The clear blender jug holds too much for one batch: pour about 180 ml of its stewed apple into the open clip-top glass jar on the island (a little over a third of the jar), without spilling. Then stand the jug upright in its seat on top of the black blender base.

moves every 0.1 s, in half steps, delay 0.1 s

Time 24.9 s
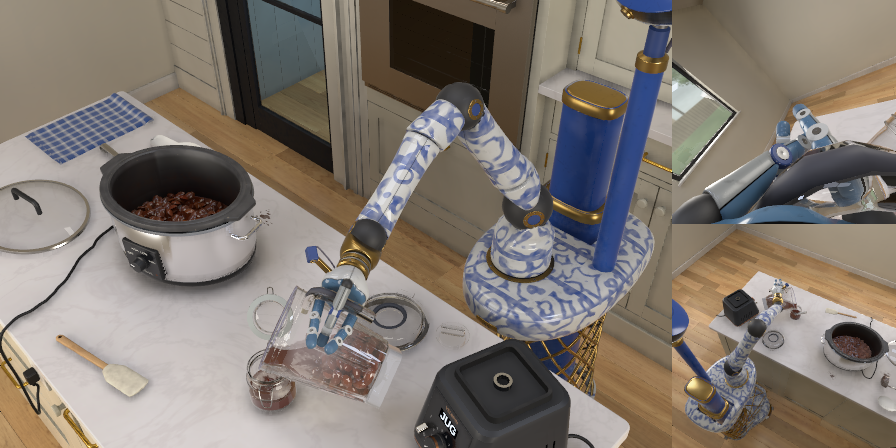C539 R485735459470500404468594510031t500534630i515513656m485508655e551699574

Ri498497500m501497500
hold
R507496501i497496499m500498500
R515504497509498505500i494494498
R526512493511498512500i493494498
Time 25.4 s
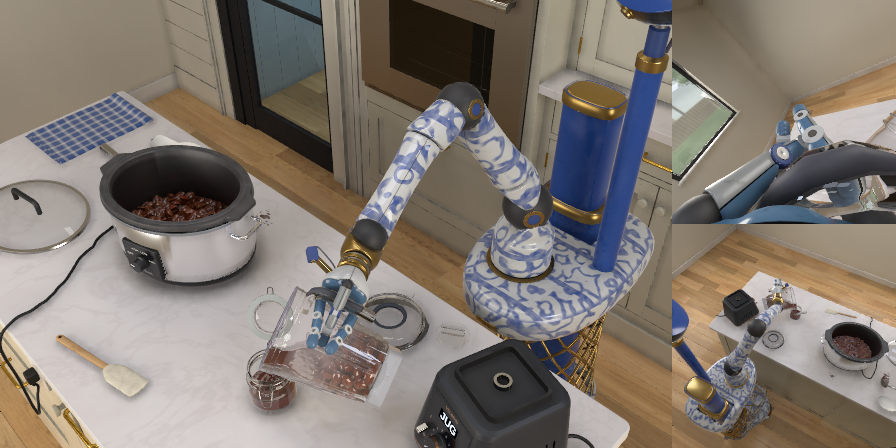C539 R486736459471500404466594510029t500534630i512512656m485508655e551698574

R536522490514500518500i500498499
R541526490516500525500
R541522490516498528500i503499500
R540514491516498528500i503498500
R535504492516498528500i504498500
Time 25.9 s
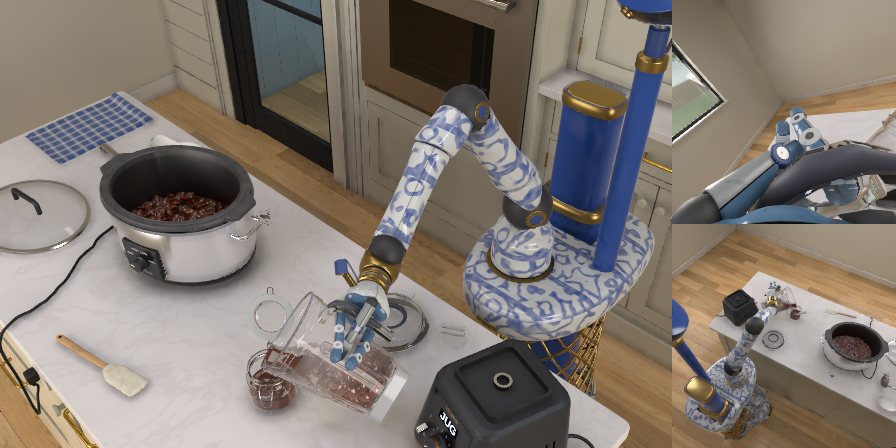C539 R495743456471499404445582516028t500534630i510512655m484507655e554697570

R529496492516498525500i504498500
R522494495515498520500i505498499
R515494497512498514500t500501500m501500500
Ri505498499
R504494501i505498499
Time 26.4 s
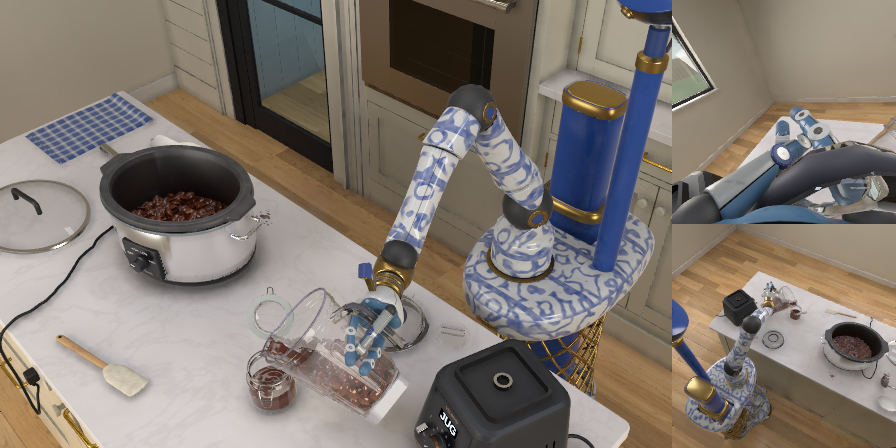C539 R500743454471498404434573518027t500531632i511512654m485507656e556697569

R503492502510500503500t500502498i507500501
Rt500503497i509501502m500500499
Ri510502502m500501500
Ri502497501m500501500
Rt500502498i499496500
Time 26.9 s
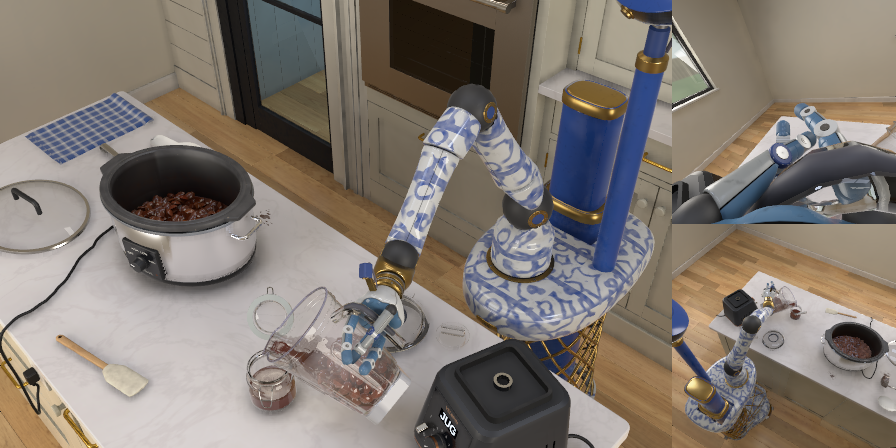C539 R500743454471498404434573518032t500534630i517514655m485508655e556697569

hold
Ri499496500
Rt500502498i499496500
hold
Ri500497500
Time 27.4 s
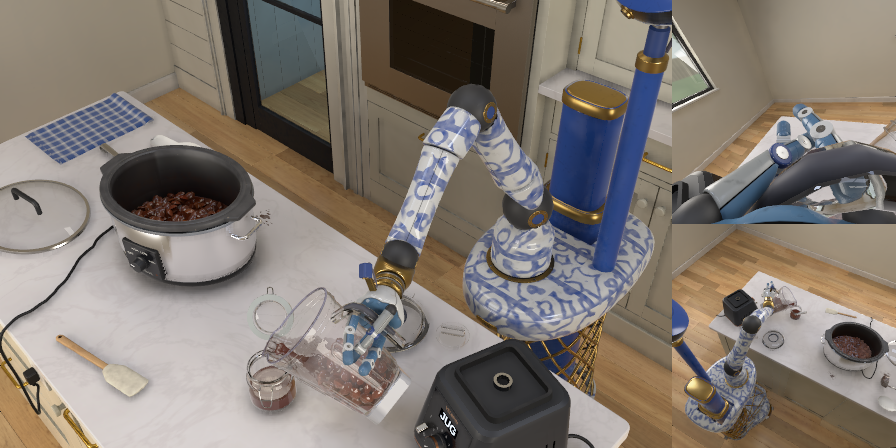C539 R500743454471498404434573519031t500535629i515513655m485508655e556697569

Ri499496500
Ri498496500
hold
Ri497495499
Ri496494498
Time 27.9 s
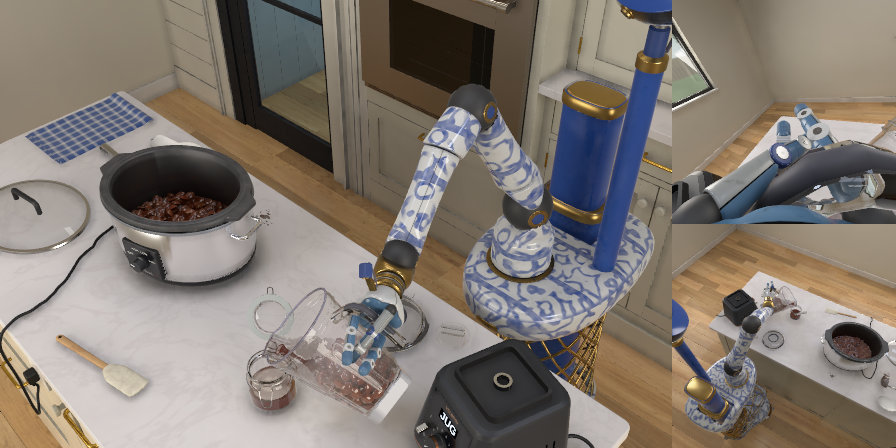C539 R500743454471498404434573519032t500535629i515514656m485508655e556697569

hold
Ri497494499
hold
hold
hold
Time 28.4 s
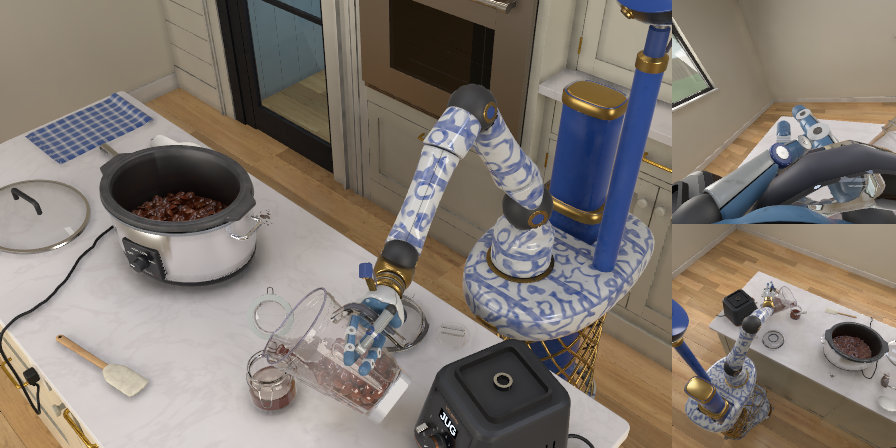C539 R500743454471498404434573519031t500535629i513513656m485508655e556697569

Rt500502498
Ri497494499
Rt500502497
hold
Rt500503497i498494499
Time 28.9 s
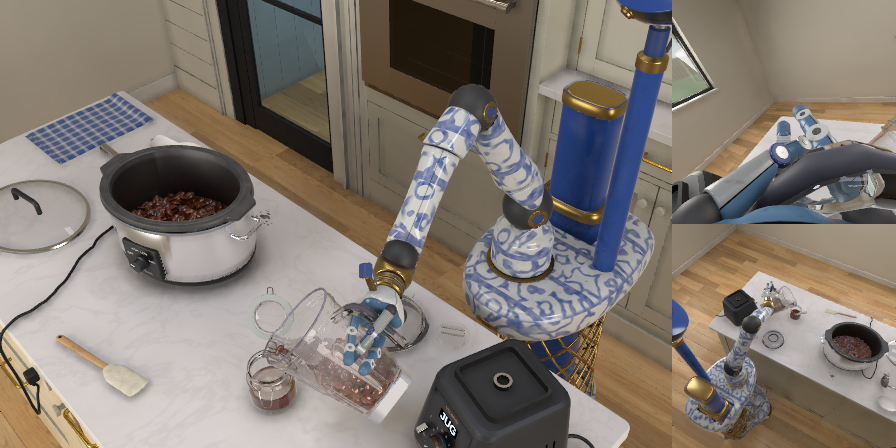C539 R500743454471498404434573519032t500536626i513513656m485508655e556697569

hold
hold
Rt500502497i498494498
hold
hold
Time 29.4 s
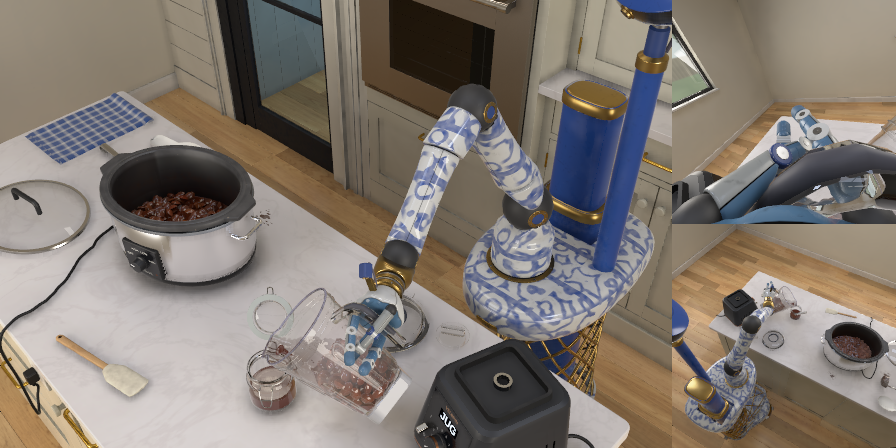C539 R500743454471498404434573519031t500538625i511511654m485508655e556697569

Rt500502499i498494499
Ri498494499
hold
Rt500502498i500496500
Rt500501498
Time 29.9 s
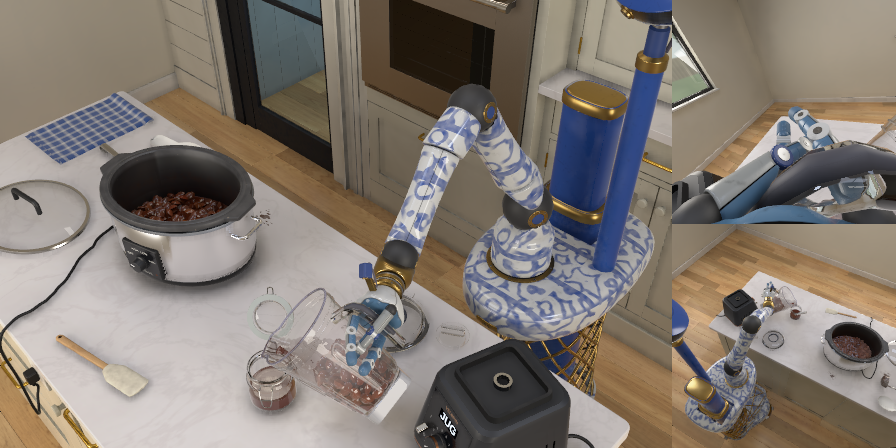C539 R500743454471498404434573519029t500536627i510510654m485508655e556697569

R504494501i501496500
Ri502497500
R506494499511500506500t500501499
R508494499511500512500
R514492498513498516500i501497500
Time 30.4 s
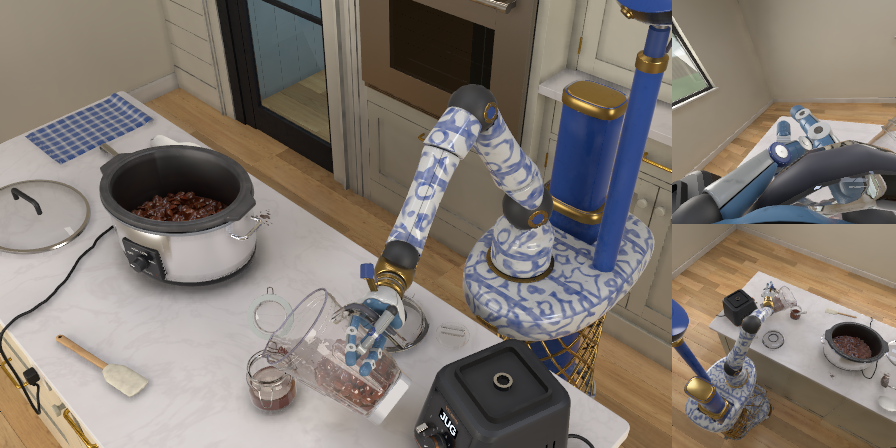C539 R501743454471498404431570519031t500537626i512511655m485508655e557696568

R518490496514498518500
R518478496512500520500
R518460496512500520500
R521434496512498517500
R524412496513496516500
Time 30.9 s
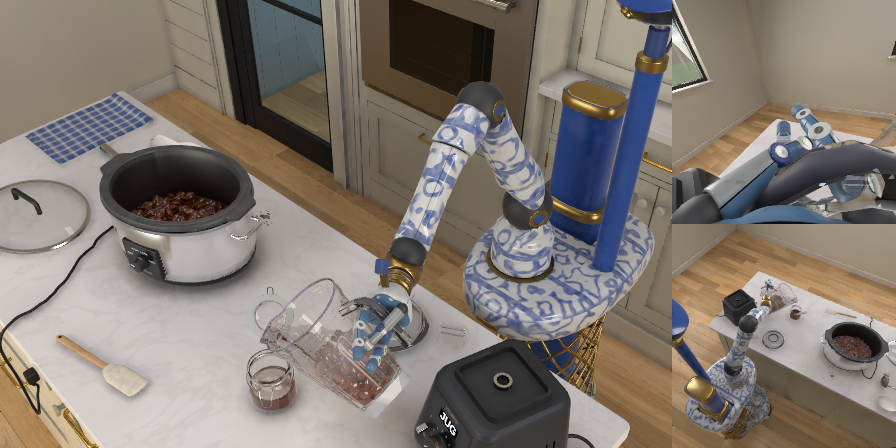C539 R504735453472496404423560520031t500536626i512512655m485508655e562694569

R535406492513490516500
R547412489514484518500
R558426488513480523500i500496500
R564438487513478523500
R567448489511474522500i500496500
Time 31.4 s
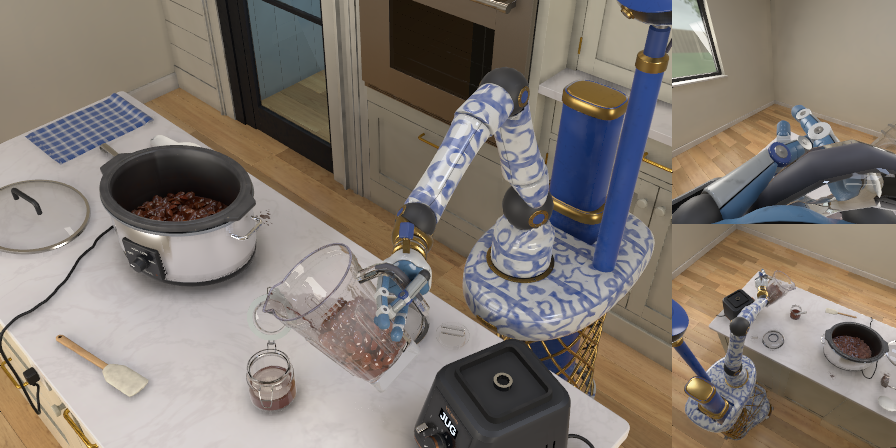C539 R518715449486496401413548510031t500536627i513513655m485508655e573690572

R566456494510474523500i500496500
R567464497507474523500t500501499
R567470499507472523500
R566476501507472523500
R565480505506472525500t500501499
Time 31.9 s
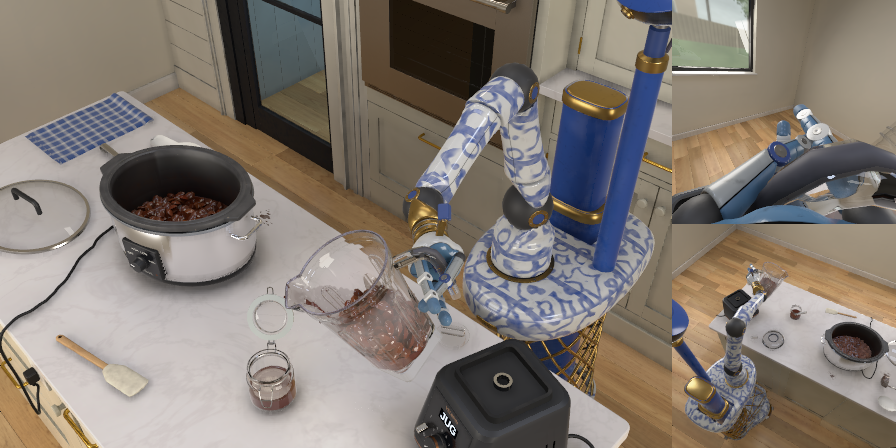C539 R536706448511494401407535488032t500535628i514514656m485508655e577689573

R562486508504472524500
R561488510503472522500i499493499
R560492512501472524500t500501499
R559496516501470524500
R556498519501470524500t500501499i499493499
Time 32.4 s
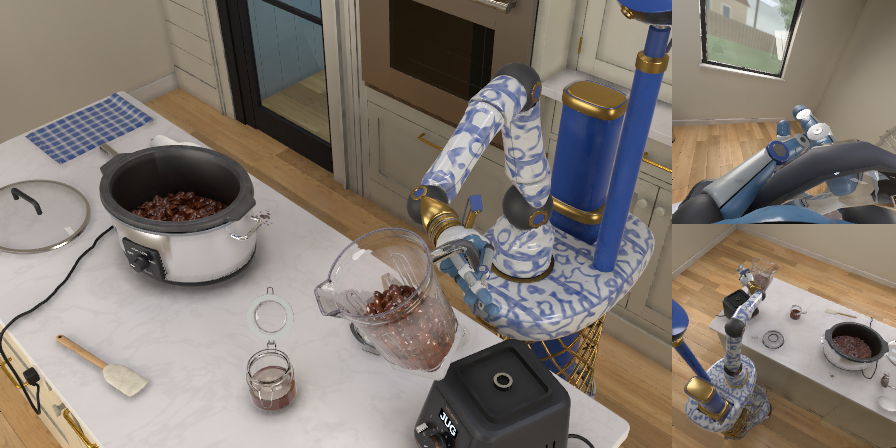C539 R553705451536493407409522464030t500533630i513514655m485508655e577689573

R553500519499470524500i499493499e490502503
R552500521497470523500t500501499i500493500e486502502
R550500524497470523500t500506494e490502500
R549500526497470523500i500492499
R544500528495470522500i500492499
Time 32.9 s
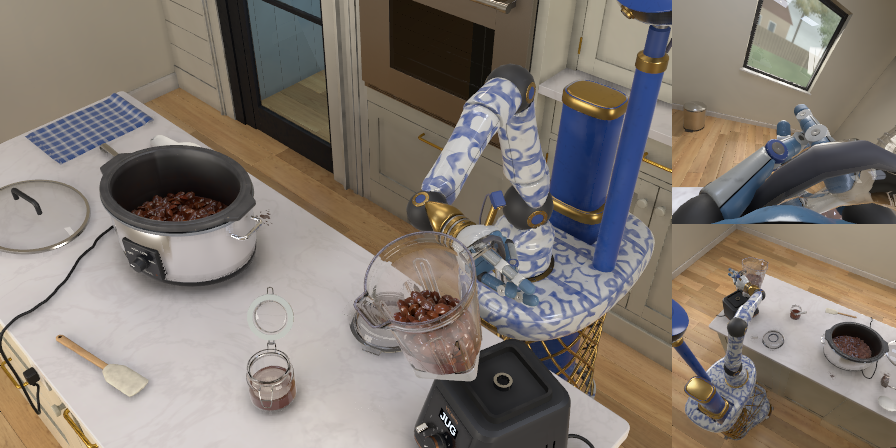C539 R568706457559493420421511440031t500533630i515515656m485508655e574689573

R542498528494470521500
R540498529495470519500t500501499i499491499
R538498530495468519500t500505495
R535498530494468518500t500501499i499490499
R530496529493468515500t500506495
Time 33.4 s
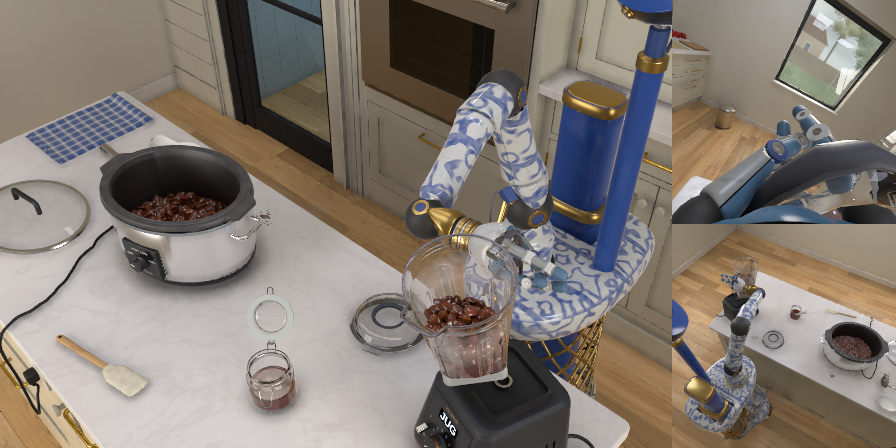C539 R578707465579493439439504421029t500532630i513514656m485508655e569691571

R529494528494468513500i500490499
R526494526496470515500i501491499
R524494524494470513500t500506494i501490499
R518494522494474513500i501490499
R514494518493478515500i501490499
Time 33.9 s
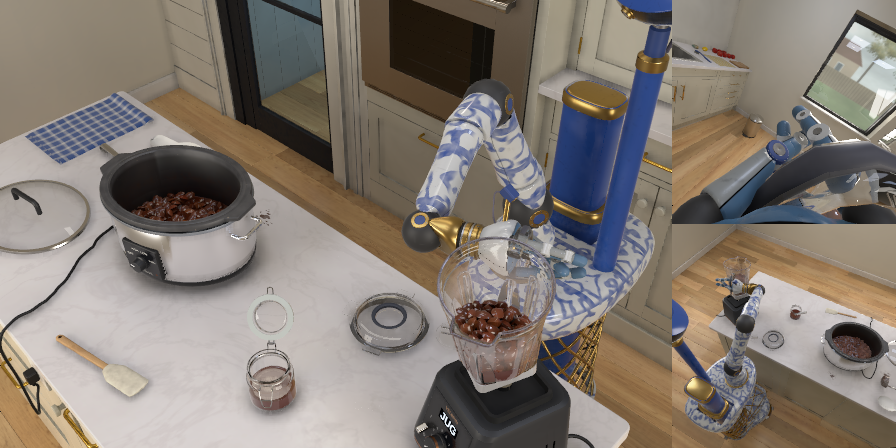C539 R585708472593492463463504407028t500531631i512513655m485508655e562694567

R512492514492484514500t500506494
R507492511492488514500
R505492507
Ri502491499
R502494504491500511500t500501499
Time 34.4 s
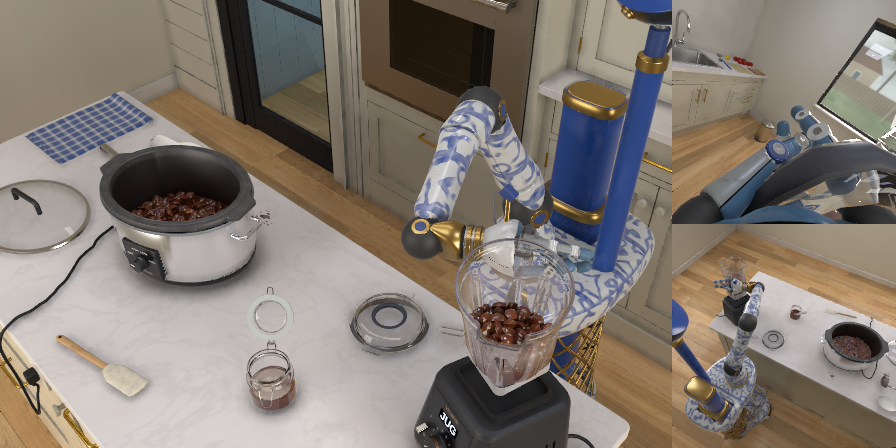C539 R587707474596493472472504404028t500532630i511512655m485508655e560696565

Rt500505495
hold
Ri502491500
hold
Rt500506495i503492500
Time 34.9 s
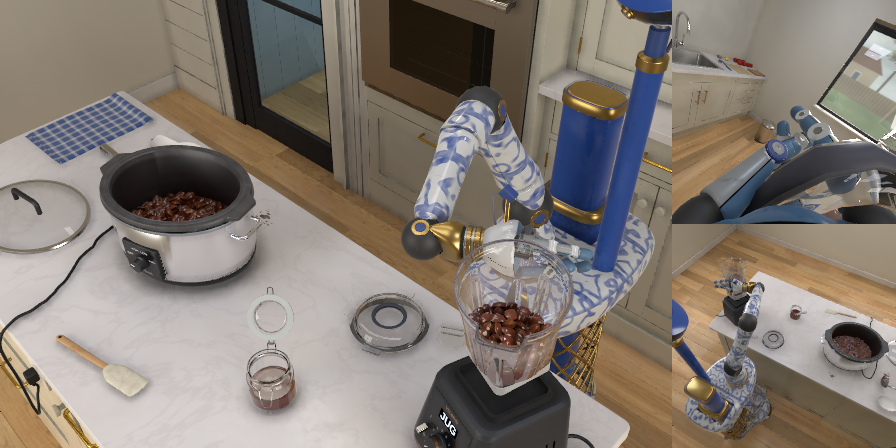C539 R587708474596492472472504404028t500532630i512512655m485508655e560696565

Ri503491499
Ri502491499
Rt500506493
Rt500507493
Rt500508492
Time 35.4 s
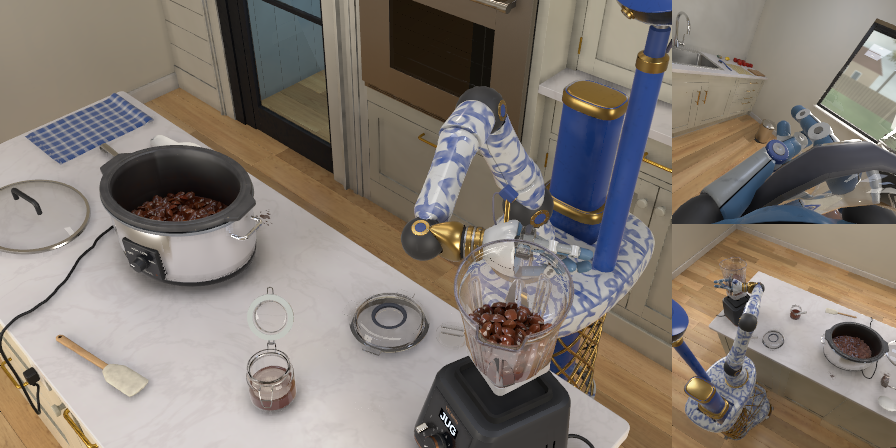C539 R587708474596492472472504404028t500532630i512512655m485508655e560696565

Rt500506495
Rt500505495
Rt500505495
Rt500505495
Rt500505496
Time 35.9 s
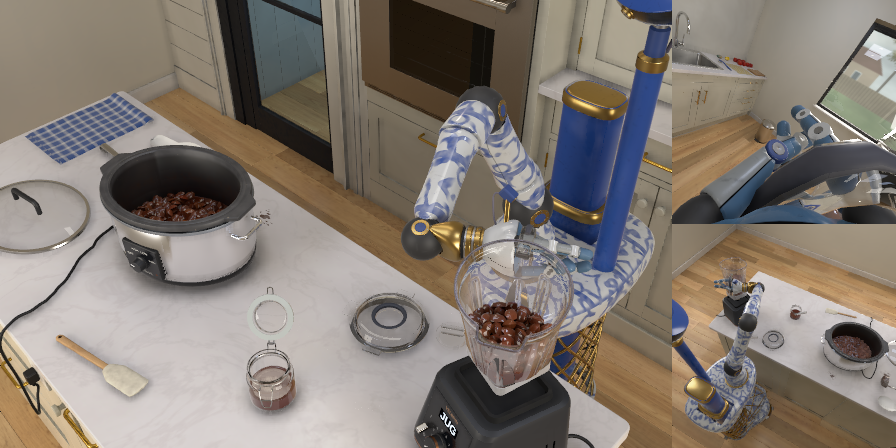C539 R587708474596492472472504404028t500532631i512512655m485508655e560696565

hold
hold
Rt500505495i503491500
Rt500505495
Rt500504496i503491500
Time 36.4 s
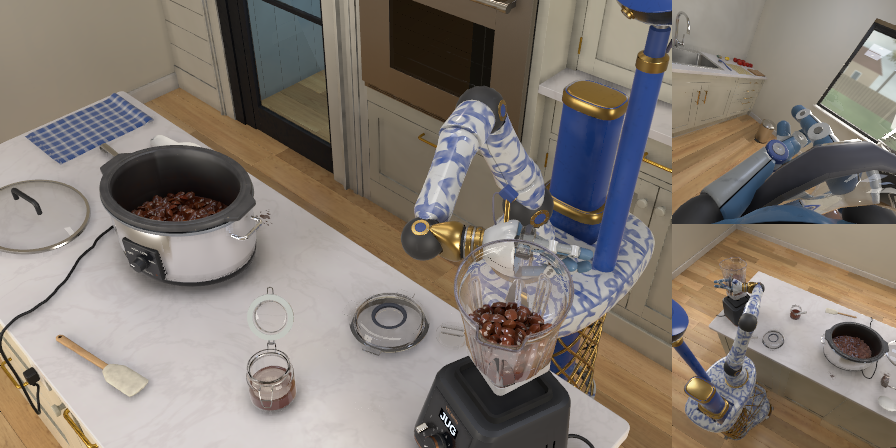C539 R587708474596492472472504404028t500530632i513513656m485508655e560696565

Rt500506495
Rt500506495
Ri501491499
Rt500505495
hold
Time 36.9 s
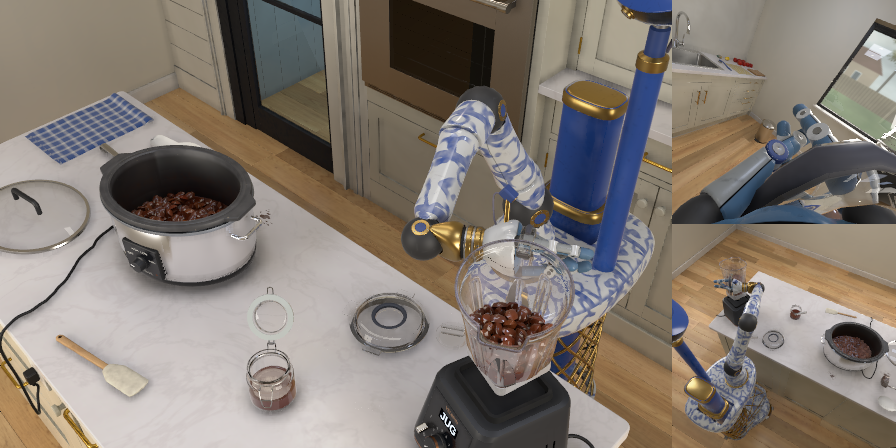C539 R587708474596492472472504404027t500529633i514513656m485508655e560696565

Rt500506495i501491499
Rt500506495
hold
Rt500506494
hold
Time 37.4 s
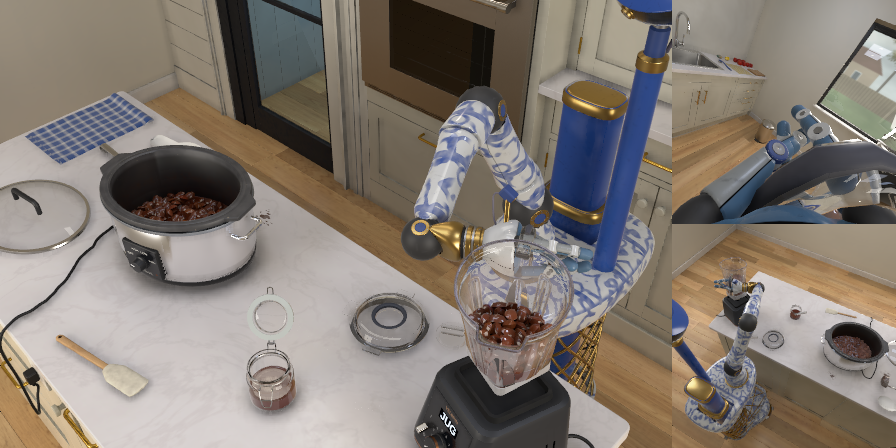C539 R587708474596492472472504404026t500529633i512512655m485508655e560696565

hold
Rt500506495i502492500
Rt500506495
hold
Rt500505495i501491499
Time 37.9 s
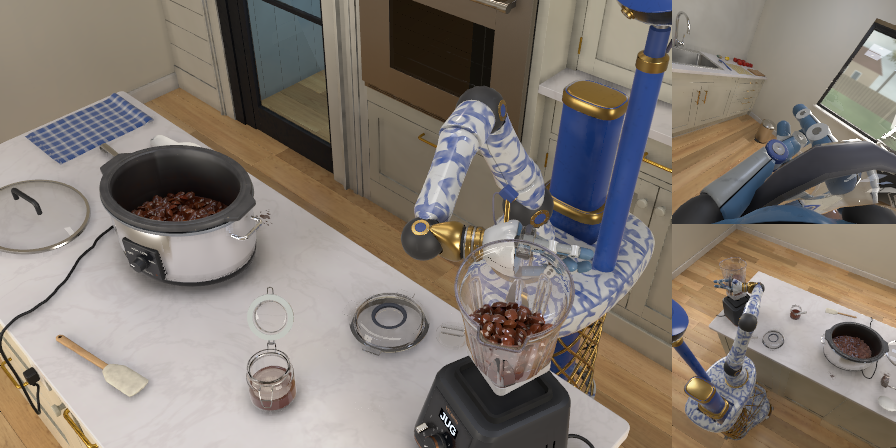C539 R587708474596492472472504404028t500529633i515513656m485508655e560696565

Ri501491499
R502498504i500491499
R502508504t500506495i500491499
R503514502493498512500i500491499
R503516502
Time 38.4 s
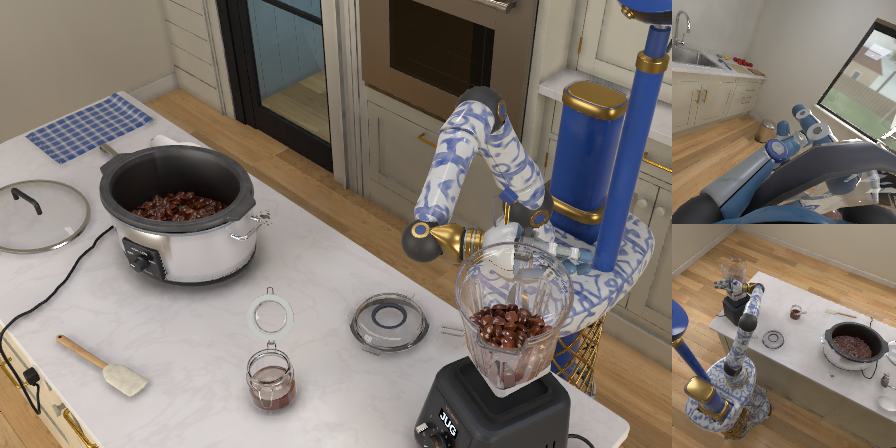C539 R587710474596492472472505404027t500530633i513513656m485508655e559696565

R502516504t500505495i500491499
R502516504
R500516500t500505495
R500516497t500505495
R498510493t500506495
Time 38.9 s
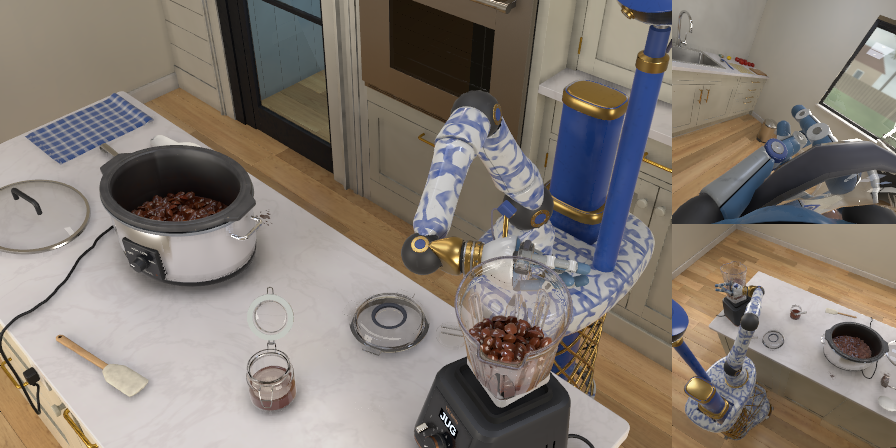C539 R587717474596492472473505404028t500531632i513512655m485508655e557698563

R497504488
R494498482
R492496481t500506495
R496502489t500506495
R498510499491502511500t500505495
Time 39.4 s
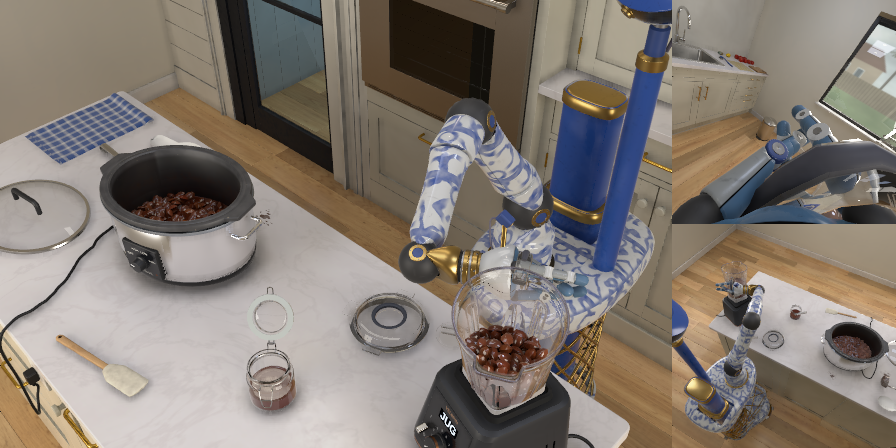C539 R586718470596494472472505404026t500528635i513513655m485508655e555699561

R499516504491500511500
R501520508493498509500
R503520510494498508500t500506495
R503520510495498506500t500506495
R500522510496498505500i498496499
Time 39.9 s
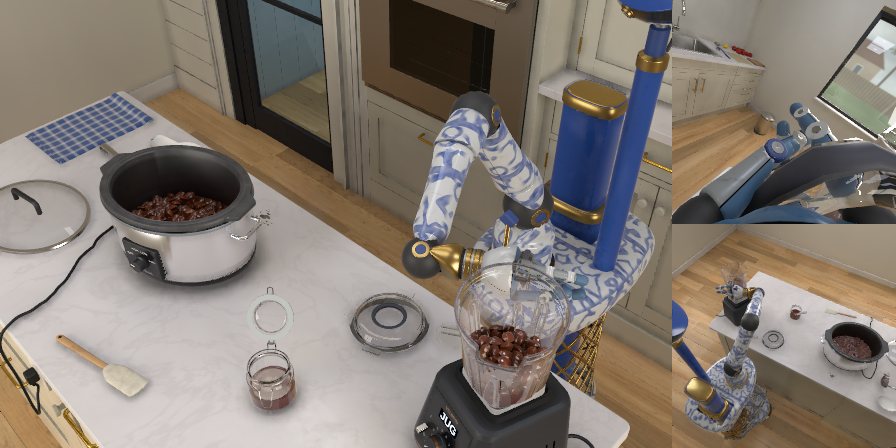C539 R587722473595497469469501405026t500530633i514508655m485508655e557697563

R500522510499500504500
R500522510t500505495
R501522511500498503500t500505495i499498500
R501522511500498503500i499499500
R503520512500500503500t500505495i499500500
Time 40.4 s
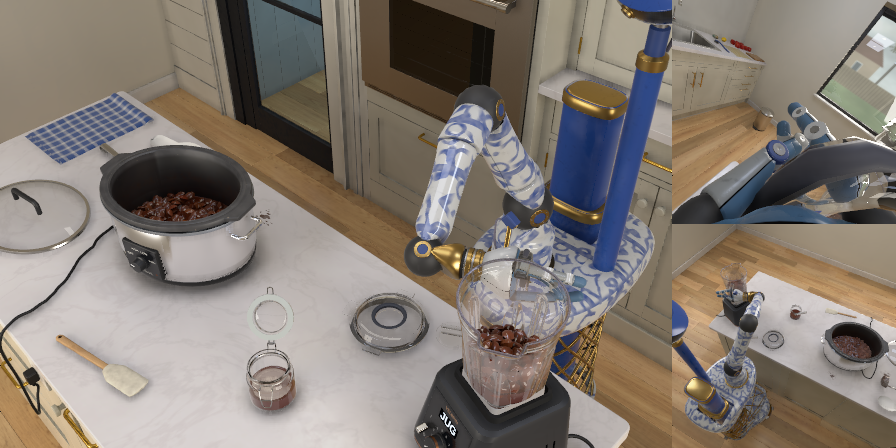C539 R588728477594499466466500406027t500533630i514507655m485508655e559696566

R504520511i499501500
R504520511t500505496i499502500
R503520510t500503497i499502500
R501520508t500504496i497502499
R501518506i499503500
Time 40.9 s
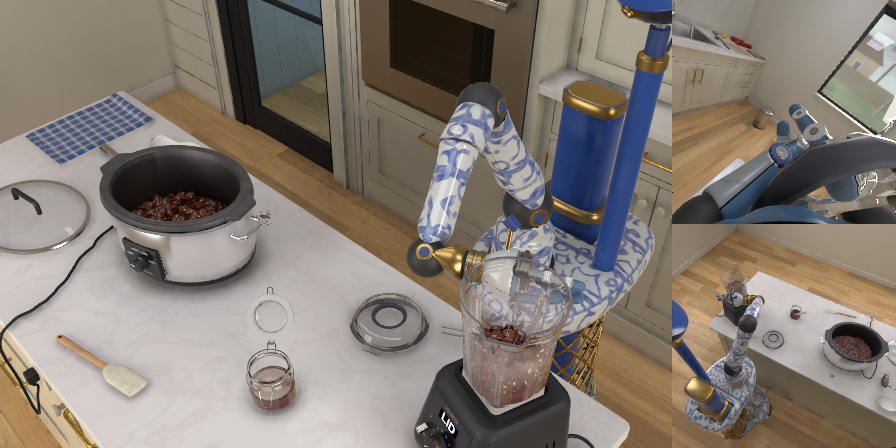C539 R589732480594500466466499406030t500536627i512510655m485508655e560695567

Rt500503497i500503500
R500506503501500498500m499500500
hold
Rt500498502i501499500
Rt500490510i506502501m495503501
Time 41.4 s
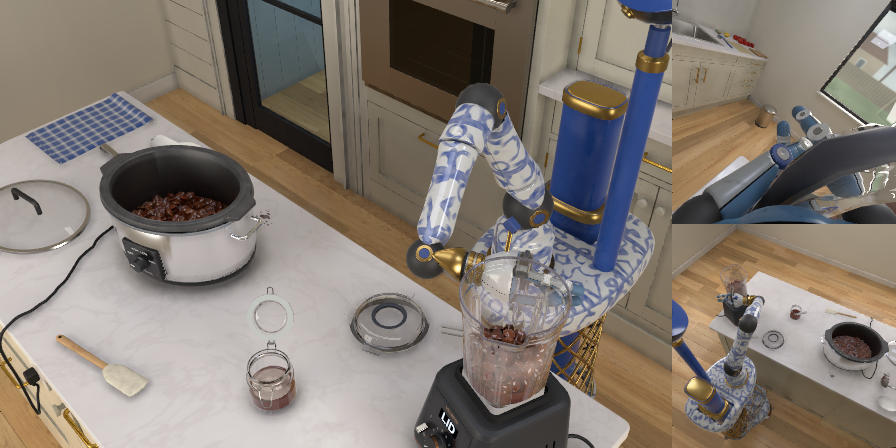C539 R589733480594501467467500406032t500537626i512513655m485508655e560695567

Rt500462525i523510502m479512502
Rt500432528i542520498m460523498
Rt500408514i550524491m452528491
Rt500418497i539519489m462522489
Rt500443490
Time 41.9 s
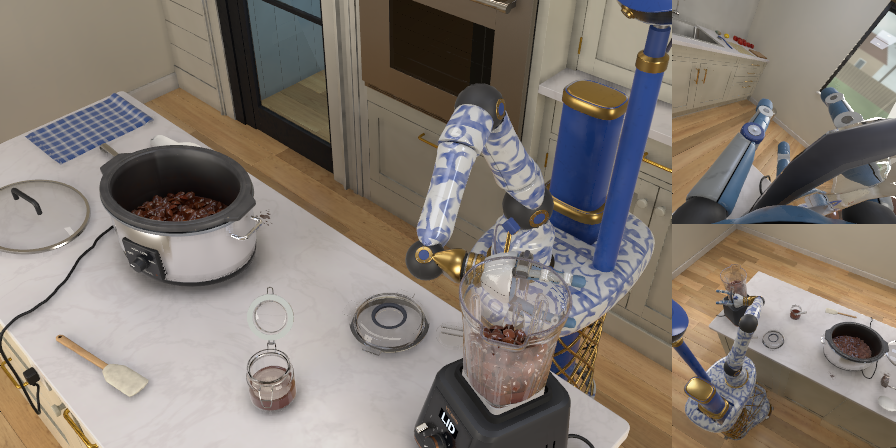C539 R589733480594500467467500406115t500445656i561536651m439535651e560695567

Rt500475491i512507495
Rt500492495i508504496
Rt500499499i504502498m501500500
R500508500t500506499i495497499m506497500
R497518500t500512500i490494500m511494500
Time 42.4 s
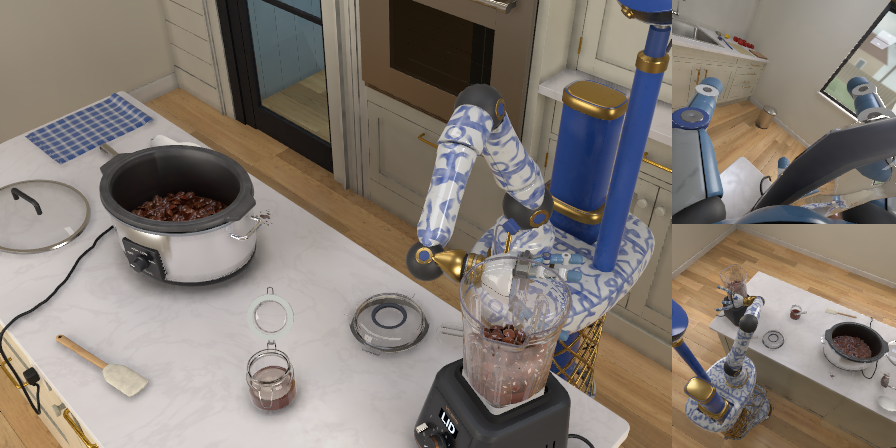C539 R589734480594500467467500406142t500421647i570540646m432539647e559696566

R485526503t500512499i489494500m510495499
R468528508t500508499i489494500m509495499
R450520514t500505500i490494500m510494500
R438508520t500504500i495497500m505497500
R433500523t500505500i495497500m505497500
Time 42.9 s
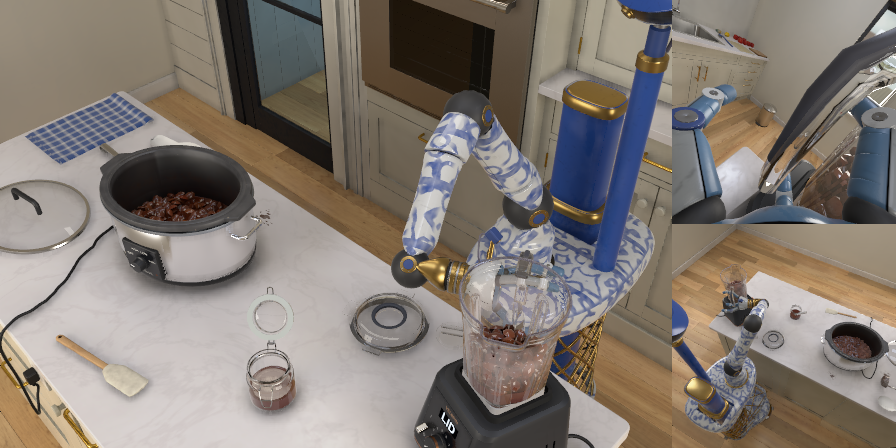C539 R579740483594500466466500406110t500435647i554531646m447531646e553699566

R435498525t500507500i496498500
R435496525t500501501i491495501m509495501
R436494526t500497500i499499500m501499500
R438490530t500502500
R440486534t500502500m497502500
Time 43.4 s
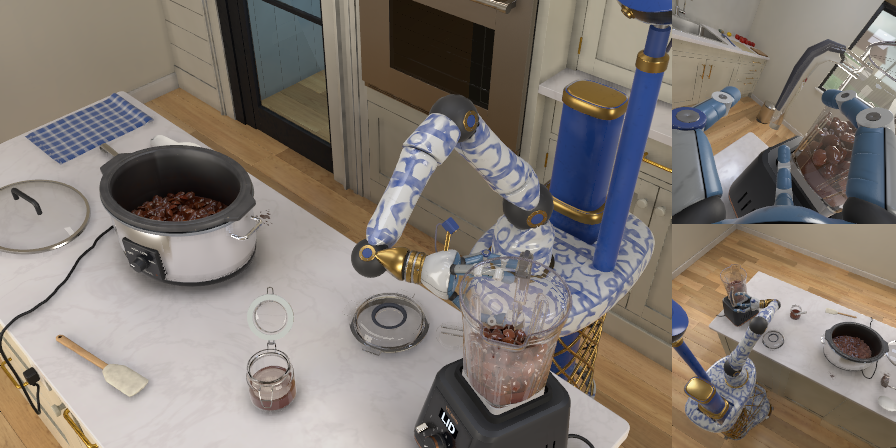C539 R560738490594500466466500406101t500438647i549528647m451528647e546702569

R445486533t500504500i501501500
R452486528e478514521
R464488523e477514523
R474492517e484510518
R487496510e490506510
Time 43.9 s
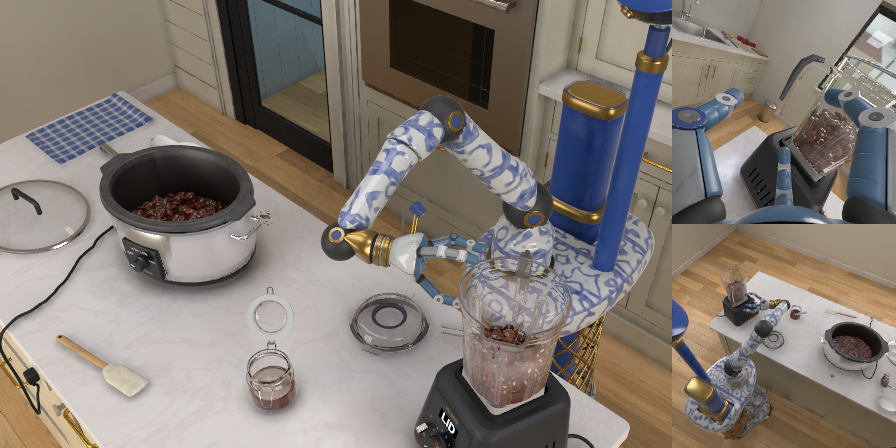C539 R548735497594500466466500406101t500442647i550529647m449529647e541705574

R496498502
hold
hold
hold
hold
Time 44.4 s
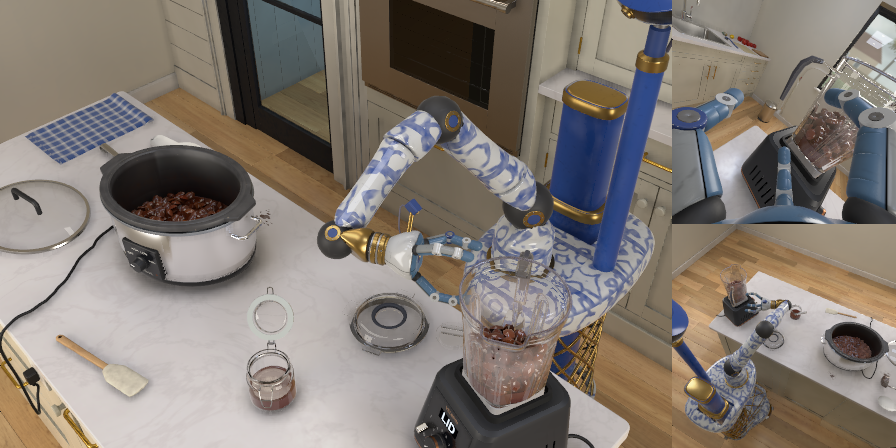C539 R548735498594500467467500406101t500442647i550529647m449529647e541706574

hold
hold
hold
hold
hold
